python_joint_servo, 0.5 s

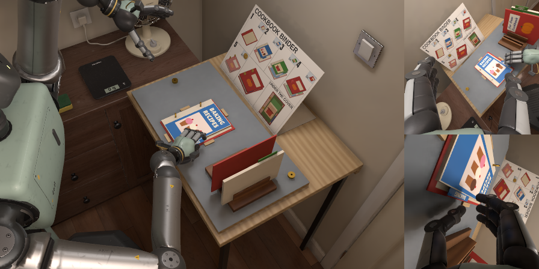R joints 68 8 -102 98 -13 -41 74, 498 258 70, 47 69 -55, 14 55 82, 19, tips 0 -20 145, 23 17 146, 0 16 146, -23 16 146. L joints 160 -12 94 144 74 13 -164, 392 433 400, 75 -1 -66, -35 -85 -38, 126, tips 0 76 145, 23 -74 147, 0 -74 147, -23 -74 147. Torso joints 753. Base. Camera 461 -538 1195, 4 59 -81, 100 -7 0
right.servo_j([1.187, 0.132, -1.773, 1.705, -0.220, -0.711, 1.298])
right.gripper.move(0.019)
right.move_thumb(0.000, -0.020, 0.145)
right.move_index(0.023, 0.017, 0.146)
right.move_middle(0.000, 0.016, 0.146)
right.move_ring(-0.023, 0.016, 0.146)
left.servo_j([2.800, -0.207, 1.642, 2.507, 1.286, 0.229, -2.864])
left.gripper.move(0.126)
left.move_thumb(0.000, 0.076, 0.145)
left.move_index(0.023, -0.074, 0.147)
left.move_middle(0.000, -0.074, 0.147)
left.move_ring(-0.023, -0.074, 0.147)
torso.move(0.753)
base.move(0.000, 0.000, 0.000)

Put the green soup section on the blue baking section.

right.servo_j([1.217, 0.188, -1.721, 1.856, -0.324, -0.790, 1.373])
right.move_thumb(0.000, -0.019, 0.145)
right.move_index(0.023, 0.018, 0.146)
right.move_middle(0.000, 0.017, 0.146)
right.move_ring(-0.023, 0.017, 0.146)
left.servo_j([2.800, -0.208, 1.643, 2.506, 1.286, 0.229, -2.862])
